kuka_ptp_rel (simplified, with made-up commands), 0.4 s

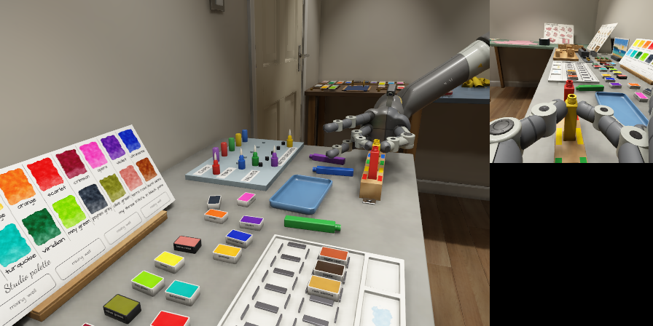R joints 55 98 52 104 -33 81 -59, 344 182 87, -57 82 -7, 82 57 1, 9, tips 0 -17 174, 30 103 173, 0 15 177, -30 95 177. Torso joints 831. Base. Camera -135 738 302, 84 -42 -34, -46 -89 -4

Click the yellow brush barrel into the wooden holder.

PTP_REL {A1 0.21, A2 -0.23, A3 0.10, A4 0.23, A5 0.13, A6 -0.03, A7 0.12}
GRIP(14.9)
SET_thumb({thumb_x 0.0, thumb_y -26.1, thumb_z 10.5})
SET_index({index_x 0.0, index_y -3.5, index_z 2.1})
SET_middle({middle_x 0.0, middle_y 39.4, middle_z 20.6})
